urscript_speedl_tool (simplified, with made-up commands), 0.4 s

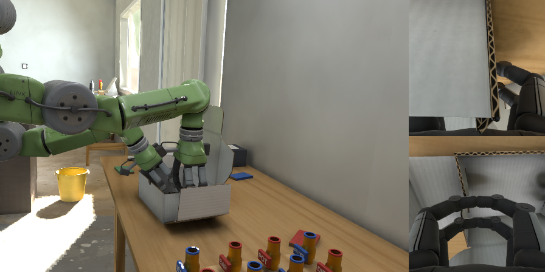R -27 307 870, -1 100 8, -46 -8 89, 0, tips 19 -5 127, 18 5 128, -18 6 128, -18 -5 128. L -98 344 1044, 51 82 26, -47 0 88, 11, tips 18 13 126, 18 -14 126, -18 -12 128, -18 12 127. Base. Camera 372, 1 17 99, 100 -6 0

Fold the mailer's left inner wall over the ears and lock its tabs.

right: speedl(in_tool([0.002, 0.000, -0.001, 0.00, 0.00, 0.00]), a=5)
right: rq_move(255)
right: set_thumb([0.000, 0.000, 0.000])
right: set_index([0.000, 0.000, 0.000])
right: set_middle([0.000, 0.000, 0.000])
right: set_ring([0.000, 0.000, 0.000])
left: speedl(in_tool([0.019, 0.000, 0.026, 0.00, 0.00, 0.00]), a=5)
left: rq_move(255)
left: set_thumb([0.000, -0.004, -0.001])
left: set_index([0.000, 0.003, 0.000])
left: set_middle([0.000, 0.006, -0.001])
left: set_ring([0.000, -0.006, -0.004])
set_base([0.000, 0.000, 0.000])
